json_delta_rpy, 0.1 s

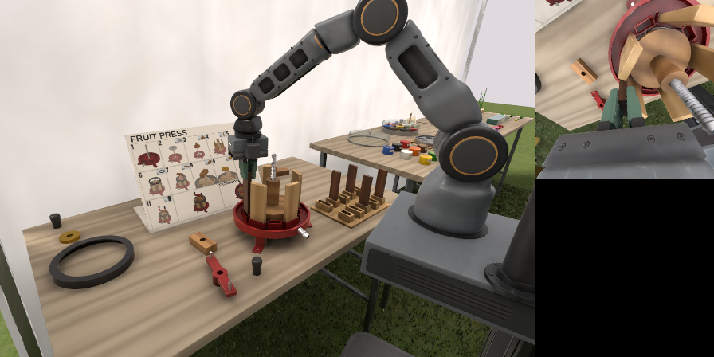R 536 120 196, 0 0 -100, -52 -86 0, 11. Base. Camera 58 719 500, 52 -76 -38, -82 -58 3

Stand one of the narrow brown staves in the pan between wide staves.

{"arm": {"position": {"x": -0.5, "y": -0.3, "z": -5.0}, "grip": 0.06}}
